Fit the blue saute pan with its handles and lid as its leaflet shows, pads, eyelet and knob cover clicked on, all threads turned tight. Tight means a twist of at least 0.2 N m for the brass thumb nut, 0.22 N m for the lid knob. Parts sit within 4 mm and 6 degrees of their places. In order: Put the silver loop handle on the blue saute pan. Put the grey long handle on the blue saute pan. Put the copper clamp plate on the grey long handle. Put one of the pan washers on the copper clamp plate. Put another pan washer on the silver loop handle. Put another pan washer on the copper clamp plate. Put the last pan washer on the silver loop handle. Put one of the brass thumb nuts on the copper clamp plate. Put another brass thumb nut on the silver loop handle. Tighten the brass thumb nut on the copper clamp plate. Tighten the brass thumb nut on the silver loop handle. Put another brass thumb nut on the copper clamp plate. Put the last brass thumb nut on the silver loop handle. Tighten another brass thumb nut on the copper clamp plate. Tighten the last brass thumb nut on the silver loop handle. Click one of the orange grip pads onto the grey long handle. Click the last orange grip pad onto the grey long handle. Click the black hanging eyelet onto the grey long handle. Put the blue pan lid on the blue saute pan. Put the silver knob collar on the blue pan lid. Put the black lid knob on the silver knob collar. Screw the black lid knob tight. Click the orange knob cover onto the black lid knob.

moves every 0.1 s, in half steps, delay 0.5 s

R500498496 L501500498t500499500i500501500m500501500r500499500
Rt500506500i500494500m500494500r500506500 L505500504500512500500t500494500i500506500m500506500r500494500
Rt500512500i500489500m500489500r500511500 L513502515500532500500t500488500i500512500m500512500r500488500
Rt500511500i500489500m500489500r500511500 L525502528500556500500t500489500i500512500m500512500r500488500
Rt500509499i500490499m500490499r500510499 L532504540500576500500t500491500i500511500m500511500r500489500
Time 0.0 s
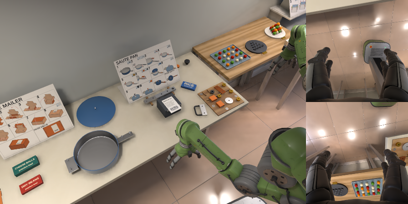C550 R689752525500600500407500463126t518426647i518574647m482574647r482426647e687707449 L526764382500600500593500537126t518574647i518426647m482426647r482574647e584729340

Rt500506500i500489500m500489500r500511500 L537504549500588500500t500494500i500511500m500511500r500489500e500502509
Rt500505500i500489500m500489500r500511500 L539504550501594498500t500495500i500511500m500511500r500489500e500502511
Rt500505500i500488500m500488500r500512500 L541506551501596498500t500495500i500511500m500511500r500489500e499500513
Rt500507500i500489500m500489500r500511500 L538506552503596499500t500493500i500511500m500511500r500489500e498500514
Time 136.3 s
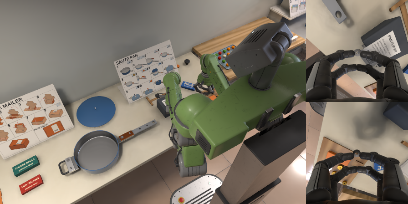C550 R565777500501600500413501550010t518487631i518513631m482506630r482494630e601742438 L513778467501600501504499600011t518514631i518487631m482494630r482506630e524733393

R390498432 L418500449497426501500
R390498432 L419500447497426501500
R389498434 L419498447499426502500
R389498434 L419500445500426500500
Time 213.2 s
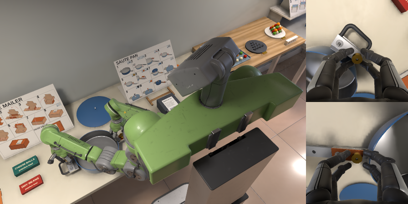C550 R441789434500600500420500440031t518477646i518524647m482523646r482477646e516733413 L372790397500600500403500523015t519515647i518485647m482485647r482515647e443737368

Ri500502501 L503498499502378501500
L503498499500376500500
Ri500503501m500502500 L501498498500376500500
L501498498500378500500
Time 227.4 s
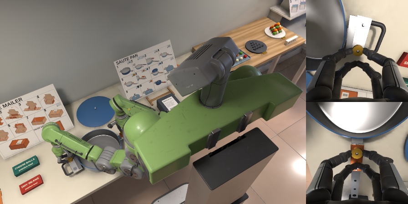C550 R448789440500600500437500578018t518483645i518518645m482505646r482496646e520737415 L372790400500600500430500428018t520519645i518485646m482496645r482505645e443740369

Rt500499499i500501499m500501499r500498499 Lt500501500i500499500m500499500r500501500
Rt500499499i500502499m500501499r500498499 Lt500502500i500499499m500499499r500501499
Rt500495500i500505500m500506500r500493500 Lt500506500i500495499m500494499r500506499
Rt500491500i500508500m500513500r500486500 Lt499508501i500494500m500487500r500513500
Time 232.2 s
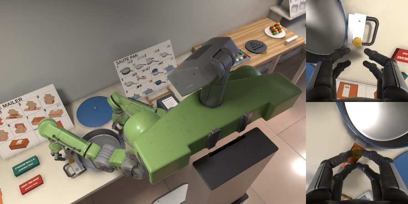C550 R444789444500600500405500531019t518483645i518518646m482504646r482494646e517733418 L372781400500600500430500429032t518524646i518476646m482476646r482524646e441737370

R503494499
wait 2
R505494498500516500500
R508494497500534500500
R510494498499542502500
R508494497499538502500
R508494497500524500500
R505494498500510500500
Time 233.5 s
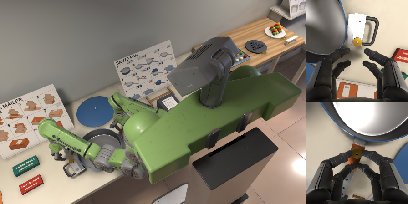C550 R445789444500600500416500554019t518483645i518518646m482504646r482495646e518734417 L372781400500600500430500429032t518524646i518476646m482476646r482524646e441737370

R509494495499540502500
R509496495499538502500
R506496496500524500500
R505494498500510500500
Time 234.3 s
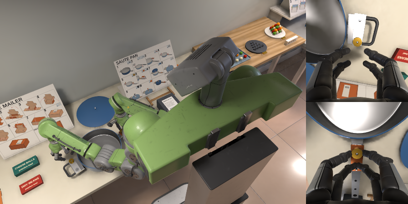C550 R446789443500600500434500575019t518483645i518518646m482504646r482495646e519736417 L372781400500600500430500429032t518524646i518476646m482476646r482524646e441737370

Rt500499500i500501500m500501500r500499500
R503496499t500499500i500501500m500501500r500499500
Rt500499499i500501499m500501499r500499499
Rt500498499i500501499m500502499r500498499
Rt501492500i500507500m500511500r500489500
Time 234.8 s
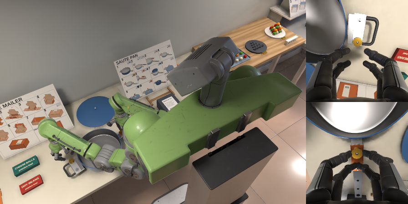C550 R446789443501600500437500578019t518483645i518518646m482504646r482494646e519736417 L372781400500600500430500429032t518524646i518476646m482476646r482524646e442737370

Rt501491500m500516500r500485500
Rt501494501i500504501m500515501
Rt500500501i500500501
R502498501500486500500t500503501i500497500m500504500
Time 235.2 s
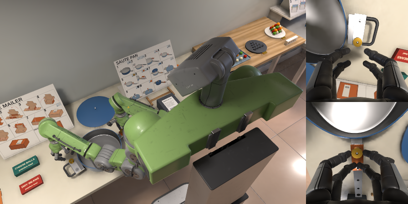C550 R447789443500600500437500578025t517480646i518521646m482506647r482492647e519736417 L372781400500600500430500429032t518524646i518476646m482476646r482524646e442737370

R498498504500462500500t500504500
R497496507500444500500
R495498507500438500500m500501500
R494498504500438500500
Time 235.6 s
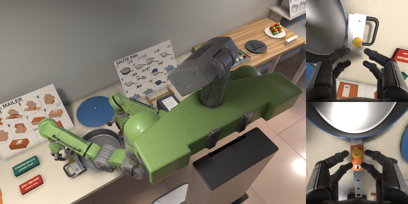C550 R446789443500600500438500578039t518472646i518527646m482520647r482479646e519736417 L372781400500600500430500429032t518524646i518476646m482476646r482524646e441737370

R495498502500438500500
R493496501500436500500
R493498506500436500500
R490498507501436503500r500507499
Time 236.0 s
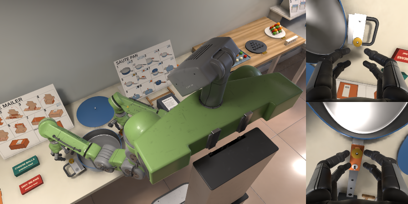C550 R446789443500600500421500561033t518476646i518525647m482523647r482476646e518734417 L372781400500600500430500429032t518524646i518476646m482476646r482524646e441737370

R490498507501436503500r500508499
R493498506502450501500r500509499
R499498502500474500500
Rr500499500
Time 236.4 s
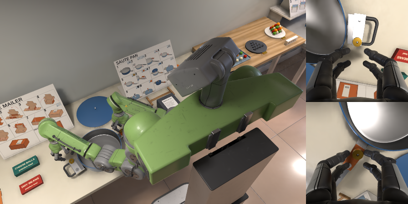C550 R444789443501600500402501520032t518476646i518524646m482524647r482471647e516732418 L372781400500600500430500429032t518524646i518476646m482476646r482524646e441737370

hold
R503498497
R500498504t500504500i500495500m500495500r500505500
R496498514r500505500
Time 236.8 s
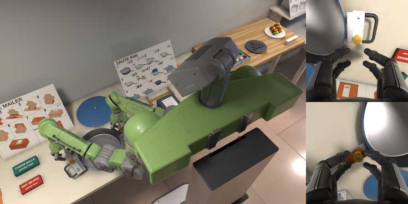C550 R442789444500600500402500478032t518476646i518524646m482524647r482477646e515730418 L372781400500600500430500429032t518524646i518476646m482476646r482524646e441737370

R495498515t500504500i500495500m500495500r500505500
R499500508t500504500i500499500m500495500r500505500
Rt500504500i500501500m500495500r500505500
Rt500499500i500501500m500495500r500505500
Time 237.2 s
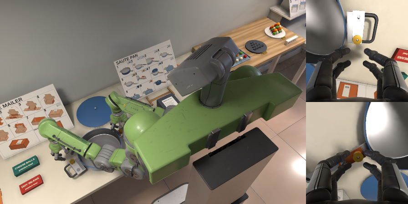C550 R442789444500600500403500475032t518476646i518524646m482524647r482477647e515730418 L372781400500600500430500429032t518524646i518476646m482476646r482524646e441737370

Rt500499500m500495500r500505500
Rm500495500r500505500
Rm500495500r500505500
Rm500494500r500505500
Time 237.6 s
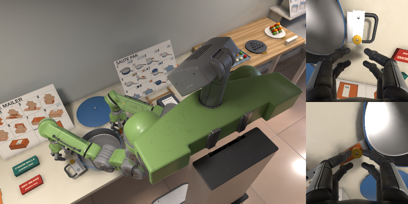C550 R440789447500600500403500475023t518481646i518520647m482518647r482482647e513728420 L372781400500600500430500429032t518524646i518476646m482476646r482524646e441737370

R504498500500508500500m500494500r500505500
R509498500500524500500m500494500r500505500
R509498500500536500500t500513495i500482493m500483491r500516491
R509498500500540500500t500525488i500465482m500468478r500532478
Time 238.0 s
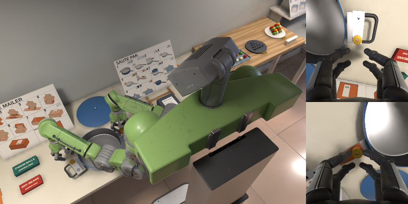C550 R440789447500600500403500475025t518480647i518521647m482513647r482488647e513729420 L372781400500600500430500429032t518524646i518476646m482476646r482524646e441737370

R509498500500540500500t500532482i500455472m500459466r500541466
R509498500500538500500r500540468
R509496500500540500500m500461468
R512496499500540500500i500457473
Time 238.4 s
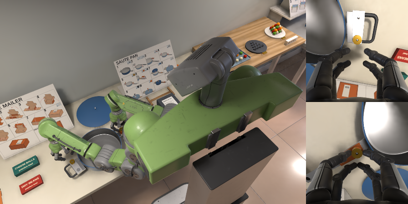C550 R441789447500600500402500482025t518480647i518521647m482507647r482493647e514729420 L372781400500600500430500429032t518524646i518476646m482476646r482524646e441737370

R509496500502532501500
R506496501500518500500
hold
hold
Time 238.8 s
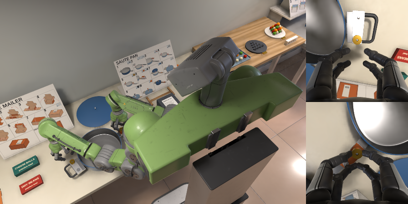C550 R442789447501600500401501510019t517483645i518518646m482504645r482495645e514730420 L372781400500600500430500429032t518524646i518476646m482476646r482524646e441737370

Rt502524488i499465482m500468478r500532478 L506500496499480502500
R504494500t501509497i500487496m500488494r500512494 L507500490500460500500
R504478500t500499500i500500501m500501500r500499500 L509502484500446500500
R504462500t500499500i500501500 L509502484500438500500
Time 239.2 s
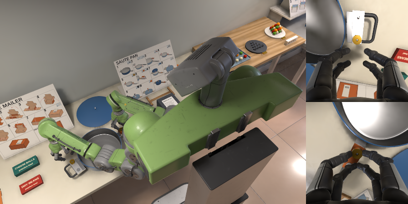C550 R443789446501600500405501531019t517483645i518519646m482504645r482495645e515731419 L372781400500600500430500429032t518524646i518476646m482476646r482524646e441737370

R503452499t500498500i500500499m500501500r500499500 L510504482500432500500
R505458498500500500500t500495500i500504499m500505500r500494500 L510502482502432501500
R503474499t501492500i500507500m500515500r500485500 L510502482502432501500
Rt501494500i500505500m500516500r500485500 L508504482500434500500
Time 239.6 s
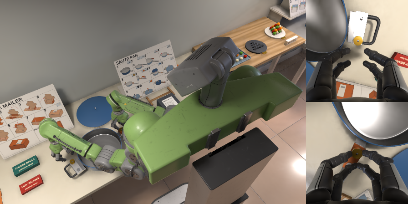C550 R443789447501600500405501531020t517483646i518519646m482505646r482495645e515731419 L373782399500600500440500420032t518524646i518476646m482476646r482524646e442738369

Rt501498501i500502501r500488501 L507504484500434500500
Rt501501501i500499501 L509504484500434500500
L508502486500442500500
Ri500499500 L507502488500456500500
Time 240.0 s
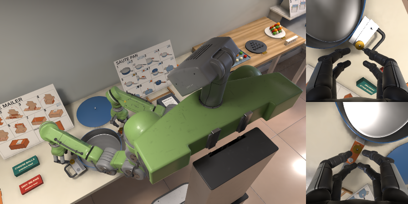C550 R443781447500600500405500532024t517480646i518521646m482508646r482492646e515730420 L374782396499600500483500401032t518524646i518476646m482476646r482524646e444740368

L505510493500476500500
L503520497
L503524499
R503498499 L503522499500500500500
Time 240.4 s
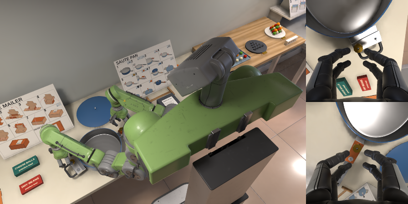C550 R443780447501600500405500532034t518475646i518525647m482523646r482477646e515729420 L375784392499600500532500405032t518524646i518476646m482476646r482524646e445743366

L503514499
hold
hold
hold
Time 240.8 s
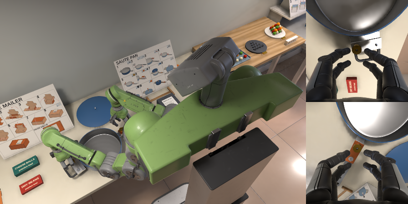C550 R443780447501600500405500532032t519476647i518524647m482524646r482476647e515729420 L376786391499600500551500414032t518524646i518476646m482476646r482524646e446745365

hold
hold
R504500500
hold
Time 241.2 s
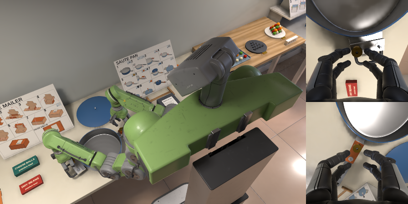C550 R443780447501600500405501532032t519476647i518524647m482524646r482476647e515729420 L376790391500600500551500414032t518524646i518476646m482476646r482524646e447746365

hold
R503498499
hold
Lt500498500i500502500m500502500r500498500
L501498498t500496500i500504500m500504500r500496500
L499498497t500496500r500496500
Lt500496500i500504500m500504500r500496500
Lt500496500i500504500m500504500r500496500
Lt500496500i500499500m500504500r500496500
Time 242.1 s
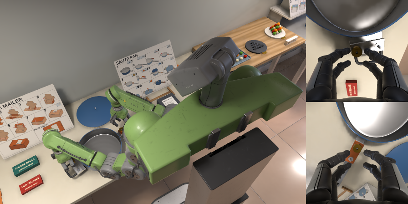C550 R443780447501600500405501532032t519476647i518524647m482524646r482476647e515729420 L376790391500600500551500414032t518524646i518476646m482476646r482524646e447746365

Lt500501500m500504500r500496500
Lm500504500r500496500
Lm500504500r500496500
Lm500504500r500496500
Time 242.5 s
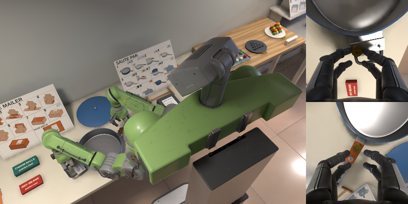C550 R443780447501600500405501532032t519476647i518524647m482524646r482476647e515729420 L375790391500600500551500414025t518520646i518479646m482481646r482520646e446745365

L503498499500502500500m500504500r500495500
L502498501500516500500m500504500
L500498504500530500500m500504500r500495500
L499498506500538500500m500504500r500495500
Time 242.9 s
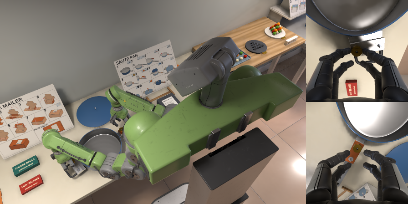C550 R443780447501600500405501532032t519476647i518524647m482524646r482476647e515729420 L375790391500600500551500414026t518520647i518478647m482485646r482515646e446745365

L499498506500540500500m500504500r500495500
L502496505500540500500m500504500r500496500
L502496505502540501500t500488496i500518494m500516492r500484492
L502498505502540501500t500498500i500502500m500502500r500497500
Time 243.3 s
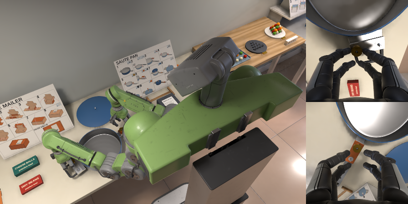C550 R443780447501600500405501532032t519476647i518524647m482524646r482476647e515729420 L375790391500600500544500410026t518520646i518478646m482490646r482510646e446745365

L502498505500536500500t500498500i500502500m500504499r500496499
L503498503499522502500t500486494i500520492m500521488r500478488
L502498501499508502500t500473487i500537480m500537474r500463473
L503498499t500468481i500543472m500543465r500457464
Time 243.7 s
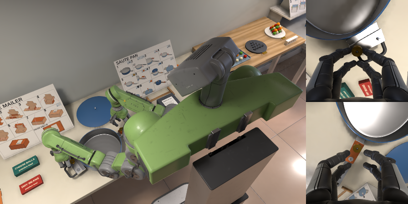C550 R443780447501600500405501532032t519476647i518524647m482524646r482476647e515729420 L375790392500600500516500401026t518520646i518479646m482493647r482506647e445744366

Lt499469482i500542473m500542466r500458465
L503496499500504500500t499469483i500543473
L501496503500516500500m500541467
L502496505500530500500
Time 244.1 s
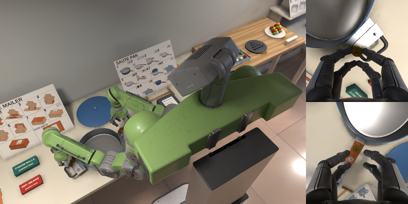C550 R443780447501600500405501532032t519476647i518524647m482524646r482476647e515729420 L375790393499600500496500400022t519518646i518481646m482494646r482505647e445744366

L502496505500540500500
L502496505500540500500
L500496504500526500500
hold
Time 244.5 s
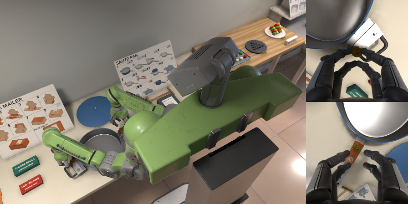C550 R443780447501600500405501532032t519476647i518524647m482524646r482476647e515729420 L375790393500600500494500400020t519517645i518482646m482495646r482504646e446744366

hold
hold
R525488509500504500500t500503500i500497500m500498500r500503500 Lt499478489i501533482m500533477r500466476
R552478521500508500500t500505500i500494500m500496500r500505500 L497492501t500492497i500512496m500513494r500487494
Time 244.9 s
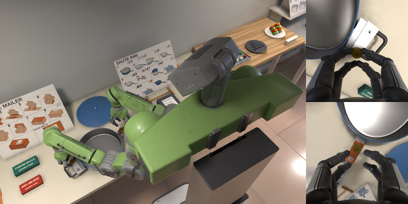C550 R443780447501600500405500532032t519476647i518524647m482524646r482476647e515729420 L376790394500600500469500405018t519516645i518483645m482495646r482504646e446744366

R585480535500512500500t500505500r500505500 L500476500t500501500i500500501m500499500r500501500
R612488545500514500500t500504500i500495500m500496501r500505500 L500460500t500501500i500499500
R629494550500516500500t500501500i500498500m500499500r500501500 L500450500t500501499i500499499m500499499r500501499
R636496553500518500500t500507497i500490496m500491497r500510496 L503456499t500501500i500500499m500499499r500501499
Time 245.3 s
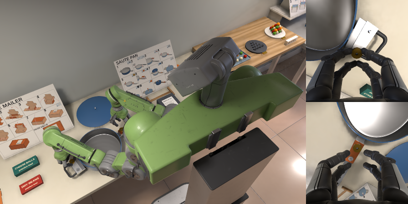C550 R444780447501600500405501532032t519476647i518524647m482524646r482476647e515729420 L375790395501600500467500405018t519516645i518483645m482495646r482504646e446743367

R635498555499518497500t500501500i500499500m500498500r500501500 L504474500t499501501m500492500r500507500
R635500555499516497500 L503490499t499500501i500501500m500491500r500510500
R635502555500516496500 Lt499499501i500502501m500492501
R635502555500516496500 Lt500498501
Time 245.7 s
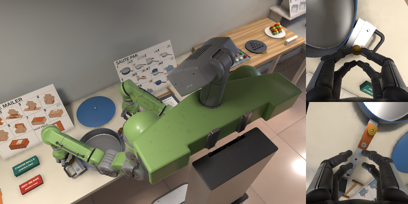C550 R462776454499600500408499540020t519482647i518518647m482520647r482482647e526736421 L375785395500600500467500406020t520517645i518482646m482493646r482507647e445742367

R635500557501516498500
R637500556501516498500
R637500556501516498500
R635500555499518497500
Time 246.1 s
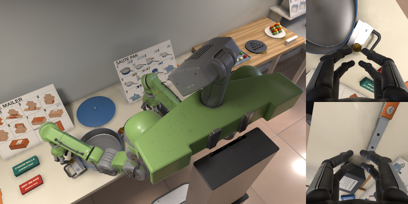C550 R490776466499600500414499551016t519484646i518516646m482517646r482484646e544741420 L375781395500600500467500406021t519518646i518481646m482486646r482514646e444740367

R635500555499518497500
R636500553502516496500
R635500555502516496500
R635500555501516498500
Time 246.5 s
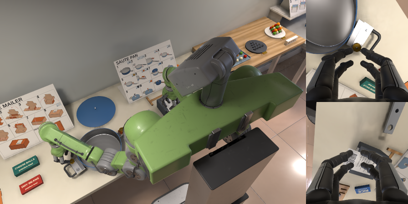C550 R517776477499600500420499560017t519483647i518516647m482517647r482483647e558742418 L375781395500600500467500406018t519517647i518483647m482483647r482517646e444740367

R637500556501516498500
R638502554501516498500
R638504554501518498500
R634510552501518498500
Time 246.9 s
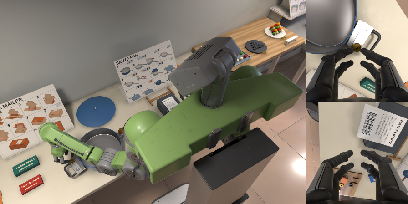C550 R545776489499600500428499570017t519483647i518516647m482517647r482483647e566741419 L375781395500600500467500406018t519516647i518483647m482483647r482517646e444740367

R624524550501518498500
R608540543501518498500
R573550528502514496500
R538548512503510497500
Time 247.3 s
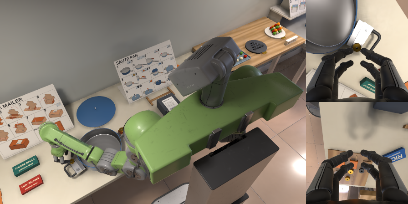C550 R573777500499600500437499578017t519483647i518516647m482517647r482483647e573740426 L375781395500600500467500406018t519516647i518483647m482483647r482517646e444740367

R514530502
R503510497503502499500
R501500498
hold
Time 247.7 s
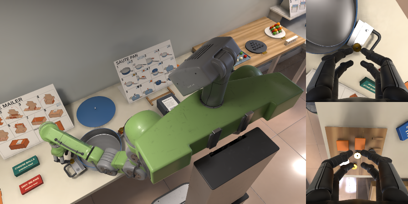C550 R597783510499600499447500585017t519483647i518516647m482517647r482483647e581741437 L375781395500600500467500406018t519516647i518483647m482483647r482517646e444740367

hold
hold
hold
R499500497 L499500497
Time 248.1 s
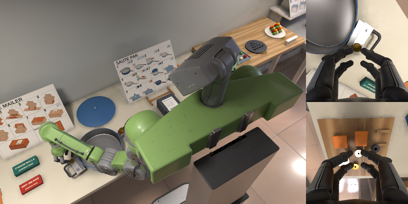C550 R599789511500600500450500587017t519483647i518516647m482517647r482483647e583743438 L375781395500600500467500406018t519516647i518483647m482483647r482517646e444740367

hold
hold
hold
R513486501500522500500
R528476506500548500500
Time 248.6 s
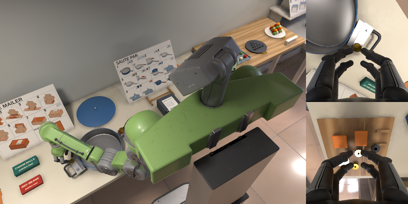C550 R599789511500600500450500587017t519483647i518516647m482517647r482483647e583743437 L375781395500600500467500406018t519516647i518483647m482483647r482517646e444740367

R551480514500570500500
R569496517500580500500
R557510514500572500500
R534520506500554500500
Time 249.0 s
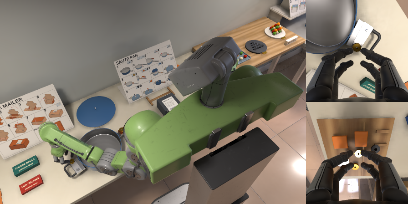C550 R599789511500600500450500587017t519483647i518516647m482517647r482483647e583744437 L375781395500600500467500406018t519516647i518483647m482483647r482517646e444740367

R514516502500528500500
R504504500503510499500
hold
R500498496
